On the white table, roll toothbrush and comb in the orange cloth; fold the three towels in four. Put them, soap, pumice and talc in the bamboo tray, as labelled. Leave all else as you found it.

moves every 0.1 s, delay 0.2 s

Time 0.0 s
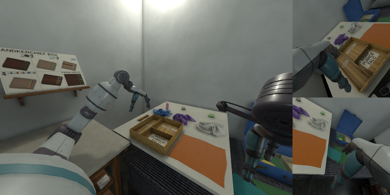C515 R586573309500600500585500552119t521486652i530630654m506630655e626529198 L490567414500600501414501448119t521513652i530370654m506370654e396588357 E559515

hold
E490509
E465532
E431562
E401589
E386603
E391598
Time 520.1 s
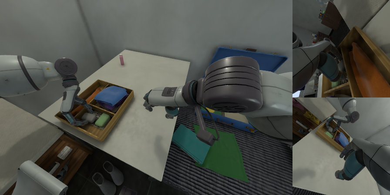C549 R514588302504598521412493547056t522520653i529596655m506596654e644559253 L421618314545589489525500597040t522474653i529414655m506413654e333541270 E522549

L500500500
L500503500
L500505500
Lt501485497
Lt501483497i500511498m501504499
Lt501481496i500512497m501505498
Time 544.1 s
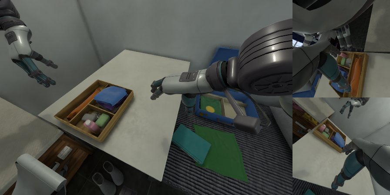C549 R524575303504598522412493548119t521486652i530630654m506630655e650551245 L393566341526596511458501591119t521514652i530370653m506370654e330540264 E522549

R506495501 L477496529500486501500
R506495500 L476496528501486501500
R506495500 L478496526501487500500
R504496500 L487498517501491500500
hold
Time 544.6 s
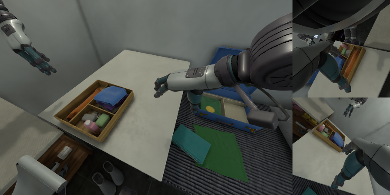C549 R528572304504598522412493548119t521486652i530630654m506630655e652549241 L378564357522596517435501576119t521514652i530370653m506370654e332538268 E522549

L500500501
hold
hold
hold
hold
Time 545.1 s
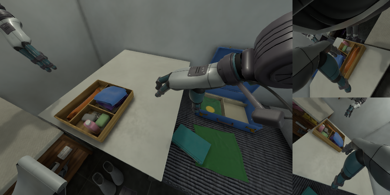C549 R528571304504598522412493548119t521486652i530630654m506630655e652549241 L377564359521596518432500573119t521514652i530370653m506370654e332538268 E522549

hold
hold
hold
hold
hold
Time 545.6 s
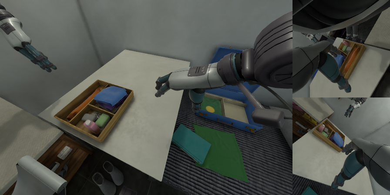C549 R528571304504598522412493548119t521486652i530630654m506630655e652549241 L377564359521596519432500573119t521514652i530370653m506370654e332538268 E522549

hold
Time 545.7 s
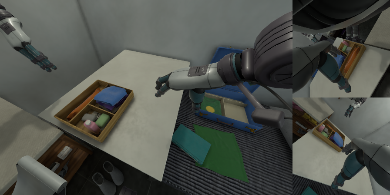C549 R528571304504598522412493548119t521486652i530630654m506630655e652549241 L377564359521596519432500573119t521514652i530370653m506370654e332538268 E522549

hold
hold
hold
hold
hold
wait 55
done
